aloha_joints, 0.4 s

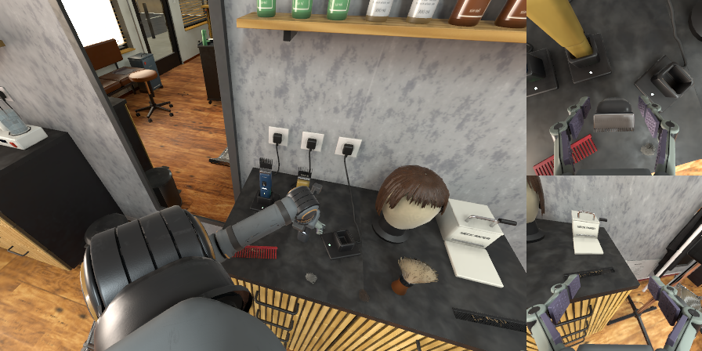R joints -6 12 104 30 -29 146, 605 -223 142, 92 20 -33, 28 -93 25, 106. L joints -7 29 116 15 -86 35, 471 344 86, 38 17 -91, 40 -92 -1, 80. Torso joints 850. Camera 101 69 710, 42 60 -68, 82 -58 0
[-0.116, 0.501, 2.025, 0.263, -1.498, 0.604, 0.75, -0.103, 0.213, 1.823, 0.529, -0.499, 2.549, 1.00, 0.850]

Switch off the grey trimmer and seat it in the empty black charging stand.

[-0.113, 0.497, 2.023, 0.261, -1.502, 0.602, 0.20, -0.103, 0.213, 1.823, 0.529, -0.499, 2.548, 1.00, 0.850]
